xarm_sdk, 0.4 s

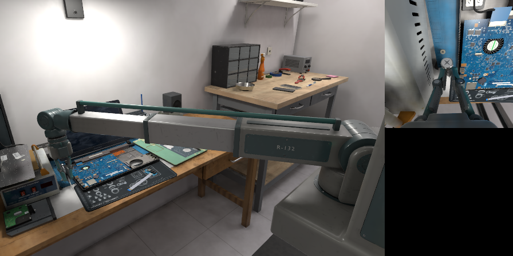R 839 518 41, -16 0 -99, -1 -100 0, 10. Base. Camera -75 719 576, 67 -63 -38, -68 -73 1
arm.set_servo_cartesian([838.9, 518.0, 40.7, -179.9, 9.4, -0.7])
arm.set_gripper_position(92)
base.move(0.0, 0.0, 0.0)

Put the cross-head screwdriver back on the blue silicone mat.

arm.set_servo_cartesian([843.1, 518.1, 28.9, -180.0, 3.9, -0.7])
arm.set_gripper_position(78)
base.move(0.0, 0.2, 0.0)
